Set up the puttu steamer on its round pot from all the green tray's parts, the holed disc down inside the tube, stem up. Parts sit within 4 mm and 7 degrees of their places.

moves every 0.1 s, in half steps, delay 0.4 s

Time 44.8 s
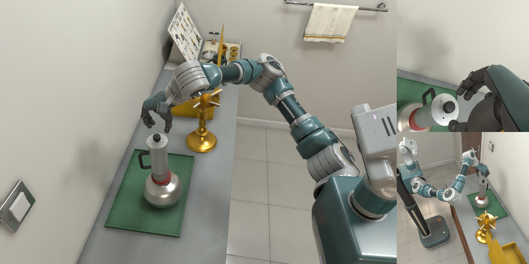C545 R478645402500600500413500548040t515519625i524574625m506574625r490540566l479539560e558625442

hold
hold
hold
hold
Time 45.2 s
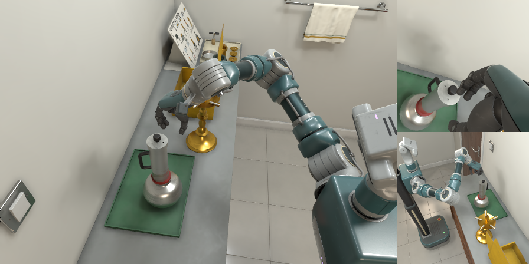C545 R486642397500600500413500549040t515519625i524574625m506574625r490540566l479539560e561622442

hold
hold
hold
hold
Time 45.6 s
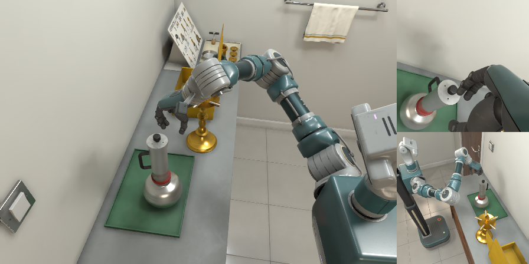C545 R486642397500600500413500548040t515519625i524574625m506574625r490540566l479539560e561622442

hold
hold
hold
hold
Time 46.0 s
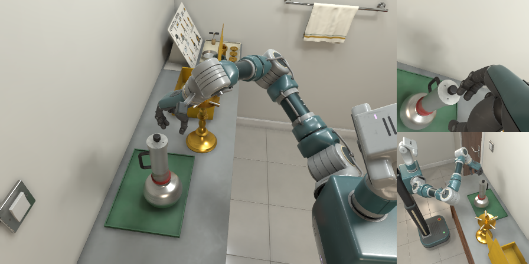C545 R486642397500600500413500548040t515519625i524574625m506574625r490540566l479539560e561622442

hold
hold
hold
hold
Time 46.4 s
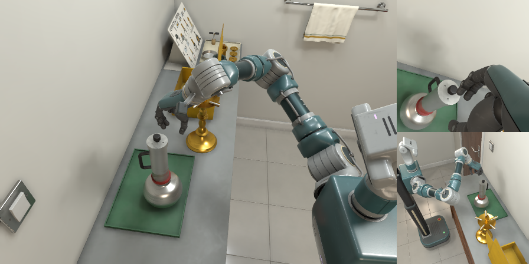C545 R486642397500600500413500548040t515519625i524574625m506574625r490540566l479539560e561622442

done
